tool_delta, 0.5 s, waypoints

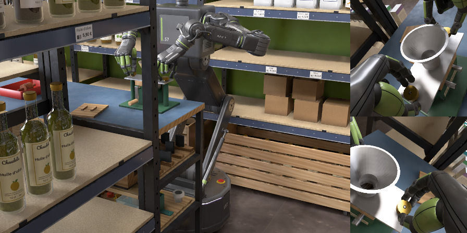R -183 471 1959, 17 98 -8, -41 0 -91, 18, tips 16 31 124, 24 65 125, 6 62 125, -10 43 56, -22 42 51. L -41 470 1878, -7 98 19, 92 -1 39, 35, tips 15 -22 125, 24 -72 125, 6 -72 126, -10 -40 66, -22 -39 59. Base. Camera 607, 0 32 95, 100 1 0

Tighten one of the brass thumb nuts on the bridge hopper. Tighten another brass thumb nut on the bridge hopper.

R502499500500501501485t511525490i497481493m500492497r500500500l501499501 L500500501508500460499t500500500i500500500m500500500r500500500l500500500 B500500500
